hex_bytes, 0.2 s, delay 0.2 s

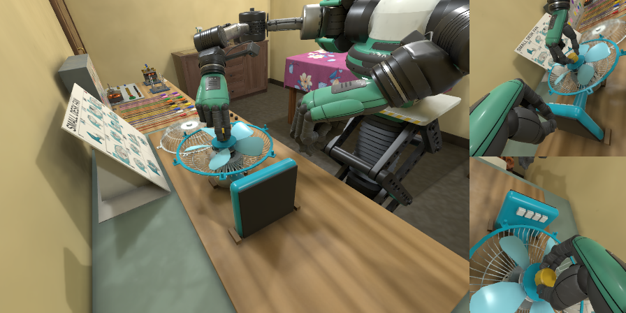R -49 256 483, 0 100 1, 0 1 -100, 22, tips 13 27 124, 23 61 125, 6 66 125, -10 40 59, -21 39 53. L 107 210 316, -23 97 10, 91 24 -33, 0, tips 15 -40 124, 17 -52 125, 6 -44 68, -10 -41 60, -21 -40 55. Base. Camera 1246, -5 57 82, 100 9 0

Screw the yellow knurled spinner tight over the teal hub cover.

8008017FF7E97F5AAEEFA800800800800800800800800800800800800800800800800800800800800800FFF800800800800800800800800800800800800800800800800800800
